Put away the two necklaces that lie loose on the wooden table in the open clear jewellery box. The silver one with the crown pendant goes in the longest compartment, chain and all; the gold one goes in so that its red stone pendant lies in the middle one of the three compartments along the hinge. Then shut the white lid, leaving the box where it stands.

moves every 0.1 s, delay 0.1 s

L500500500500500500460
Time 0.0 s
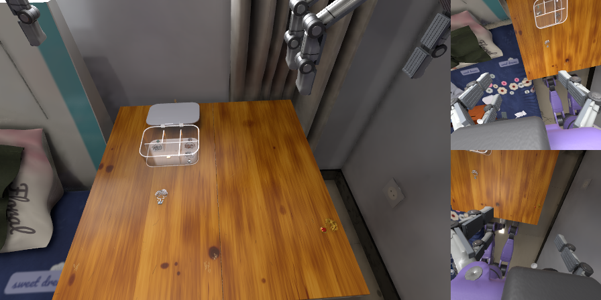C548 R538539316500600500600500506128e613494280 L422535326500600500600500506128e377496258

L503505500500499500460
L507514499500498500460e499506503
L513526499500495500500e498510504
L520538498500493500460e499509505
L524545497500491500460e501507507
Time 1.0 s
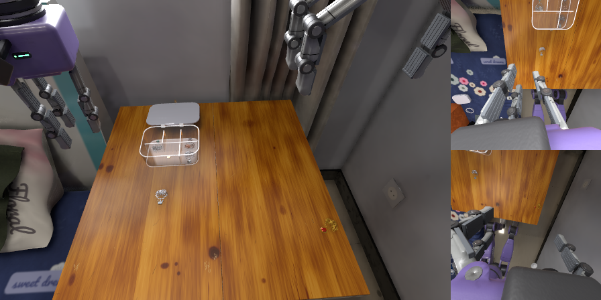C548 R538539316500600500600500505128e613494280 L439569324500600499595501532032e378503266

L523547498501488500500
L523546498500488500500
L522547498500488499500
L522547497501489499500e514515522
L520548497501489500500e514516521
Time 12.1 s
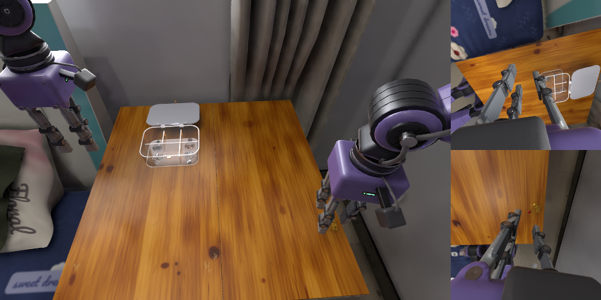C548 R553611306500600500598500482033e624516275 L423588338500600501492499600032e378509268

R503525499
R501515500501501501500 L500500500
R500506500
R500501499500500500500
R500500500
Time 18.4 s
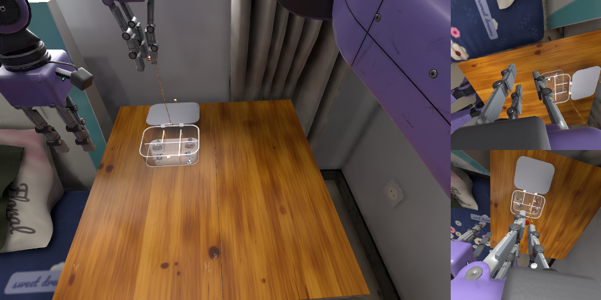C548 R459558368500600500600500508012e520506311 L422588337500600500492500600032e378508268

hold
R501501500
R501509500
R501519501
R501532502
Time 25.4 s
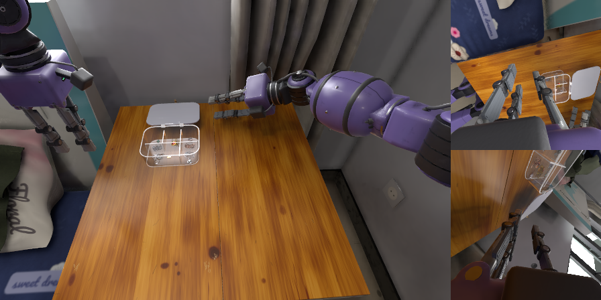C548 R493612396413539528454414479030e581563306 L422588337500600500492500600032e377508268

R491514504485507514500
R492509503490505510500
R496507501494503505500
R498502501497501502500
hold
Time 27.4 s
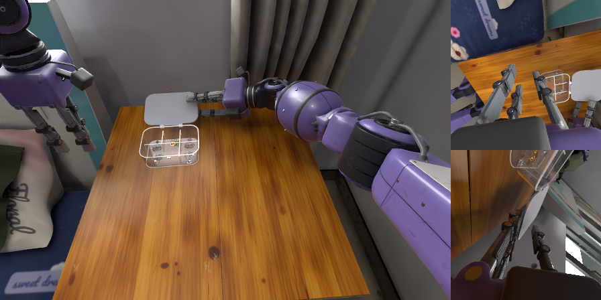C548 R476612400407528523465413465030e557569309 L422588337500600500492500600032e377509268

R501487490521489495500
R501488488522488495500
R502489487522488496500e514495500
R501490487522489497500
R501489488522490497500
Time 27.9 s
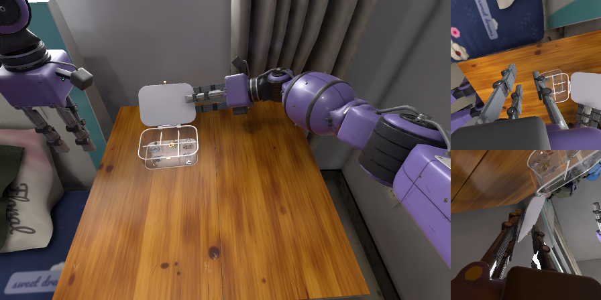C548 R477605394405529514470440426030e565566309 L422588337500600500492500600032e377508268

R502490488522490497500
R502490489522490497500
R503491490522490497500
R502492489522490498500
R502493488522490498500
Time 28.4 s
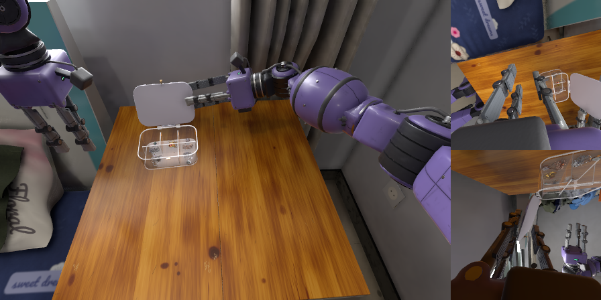C548 R477600388405529509483475405030e572566308 L422588337500600500492500600032e377508268

R502493488522491498500
R502494486523491498500
R502495485523492499500
R501496484523492499500
R501499484523492498500
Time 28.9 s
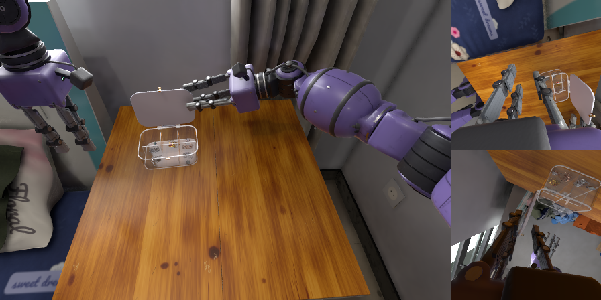C548 R479597380405529506501524403030e579568305 L422588337500600500492500600032e377508268

R500502484523492498500
R500505483523492499500
R501508483523492499500e509509490
R501510483523492499500e508509490
R500512483523492499500e506512490
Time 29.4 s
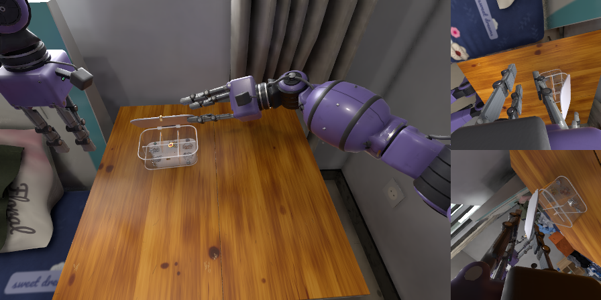C548 R479598372405530505514560422030e586572299 L422588337500600500492500600032e377509268

R500514484523492499500
R501515485523492499500
R501516486523492499500
R503515489521493499500
R505512492517494499500
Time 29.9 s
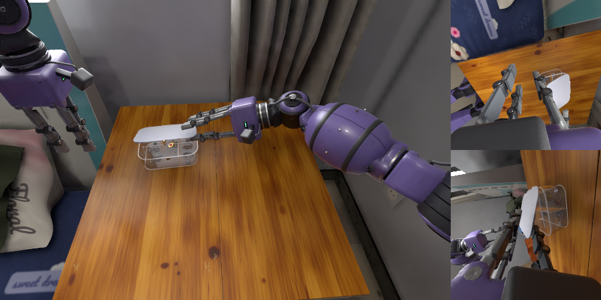C548 R480607362405529504526589463030e589580293 L422588337500600500492500600032e377509268

R504509494512495500500
R502506497507497500500
R501503499503499500500
hold
hold
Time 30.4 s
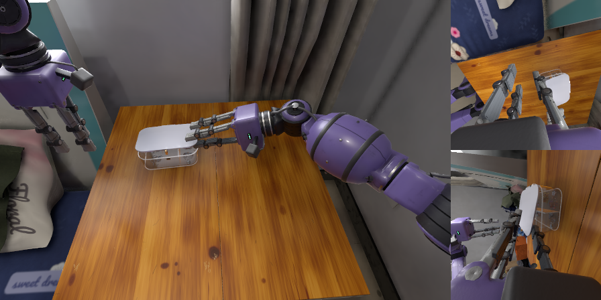C548 R481611360404529503528594480030e589584290 L422588337500600500492500600032e378509268

R503500499502499500500
R507501499504499500500
R509501499503499500500
R509500498502499500500
R512497499
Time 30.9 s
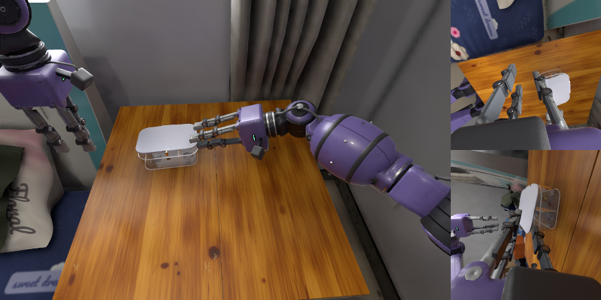C548 R484611360404529503528595484030e590584289 L422588337500600500492500600032e377509268

R517494500
R524488500
R529480498500500500520
R530467498e526478495
R527456499
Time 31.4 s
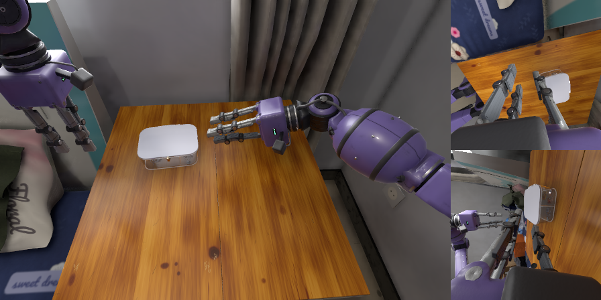C548 R497603359404529503528595485030e598581286 L422588337500600500492500600032e377509268

R522454499500499500500
R516457499
R510468500
R506480500
R502491500
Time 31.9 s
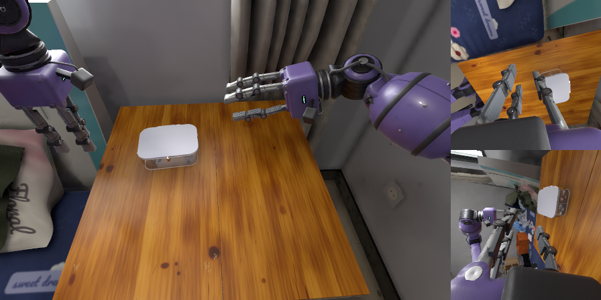C548 R506583359404529503529595485050e608568285 L422588337500600500492500600032e378509268

hold
R500500500
hold
hold
hold
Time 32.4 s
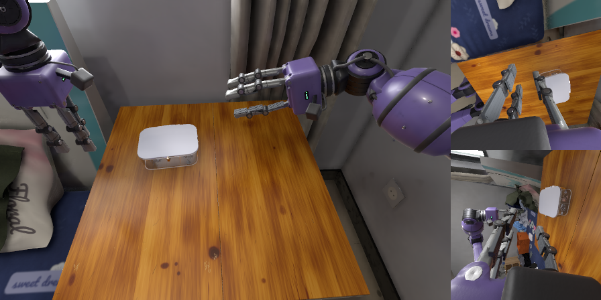C548 R507580359404529503528595485050e609567285 L422588337500600500492500600032e378509268

hold
hold
hold
hold
hold
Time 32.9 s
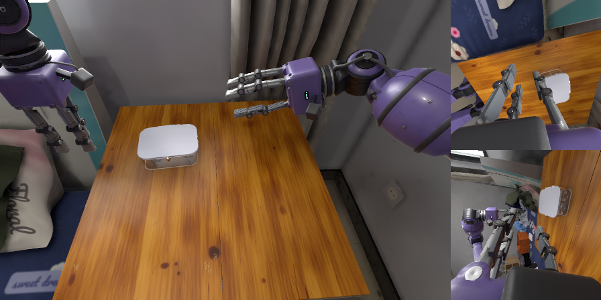C548 R507581359404529503528595485050e609567285 L422588337500600500492500600032e378509268

done
